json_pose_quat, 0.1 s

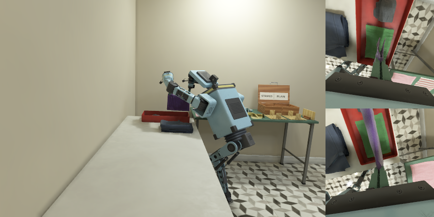R 431 40 286, 11 10 -99, 68 -73 0, 3. L 579 178 287, -12 -9 -99, 69 -73 -2, 3. Base. Camera -1203 1934 597, 72 -67 -19, -68 -74 3
{"right": {"position": [0.431, 0.040, 0.286], "rotation": [0.028, -0.927, -0.367, -0.070], "gripper": 0.003}, "left": {"position": [0.579, 0.178, 0.287], "rotation": [0.021, 0.927, 0.368, -0.074], "gripper": 0.003}, "base": [0.000, 0.000, 0.000]}

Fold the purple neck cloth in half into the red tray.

{"right": {"rotation": [0.028, -0.928, -0.366, -0.070], "gripper": 0.000}, "left": {"rotation": [0.021, 0.927, 0.367, -0.074], "gripper": 0.000}}
